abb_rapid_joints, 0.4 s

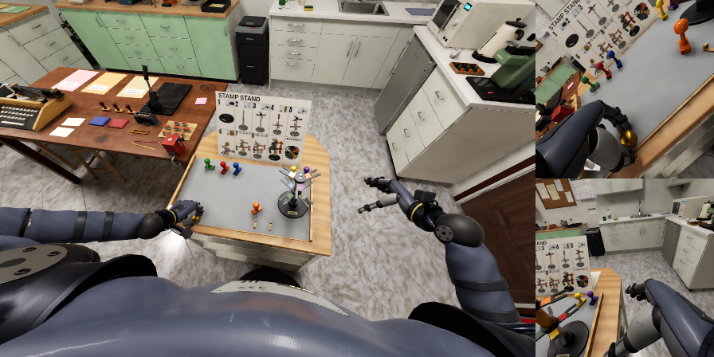R joints -23 37 14 130 50 -53 46, 425 -262 211, 21 63 -75, 95 -31 0, 96, tips 15 -12 123, 21 106 124, 4 106 125, -13 107 122, -28 104 102. L joints 39 78 -102 117 -16 -34 97, 331 333 25, 0 0 -100, -98 17 0, 32, tips 15 -23 124, 24 -70 125, 6 -70 125, -10 -40 66, -21 -39 60. Torso joints 879. Base. Head 8 57. Camera 119 10 717, 54 7 -84, 14 -99 0
T_ROB_R: MoveAbsJ [-23.0,37.4,13.7,130.2,50.0,-53.4,45.8], vmax, fine, tool0;
T_ROB_R: g_MoveTo 96.0;
T_ROB_R: Set_thumb [15.0,-12.1,123.1];
T_ROB_R: Set_index [21.1,105.7,124.2];
T_ROB_R: Set_middle [4.0,106.3,125.3];
T_ROB_R: Set_ring [-12.5,106.7,121.6];
T_ROB_R: Set_little [-28.2,104.4,102.2];
T_ROB_L: MoveAbsJ [39.1,78.2,-101.9,117.3,-16.3,-34.4,96.9], vmax, fine, tool0;
T_ROB_L: g_MoveTo 32.2;
T_ROB_L: Set_thumb [15.0,-22.6,124.2];
T_ROB_L: Set_index [23.6,-69.9,125.4];
T_ROB_L: Set_middle [6.0,-69.5,125.2];
T_ROB_L: Set_ring [-9.9,-40.4,65.8];
T_ROB_L: Set_little [-21.4,-38.6,59.6];
Set_torso [878.9];
Set_base [0.0,0.0,0.0];
Set_head [8.0,57.2];

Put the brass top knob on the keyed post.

T_ROB_R: Set_thumb [14.9,-12.0,123.1];
T_ROB_L: MoveAbsJ [38.9,78.3,-101.8,117.3,-16.8,-34.3,97.1], vmax, fine, tool0;
T_ROB_L: g_MoveTo 8.7;
T_ROB_L: Set_thumb [15.0,-29.1,124.3];
T_ROB_L: Set_index [23.6,-61.2,125.5];
T_ROB_L: Set_middle [6.0,-60.9,125.3];
T_ROB_L: Set_ring [-9.9,-40.6,65.8];
T_ROB_L: Set_little [-21.7,-39.4,59.0];
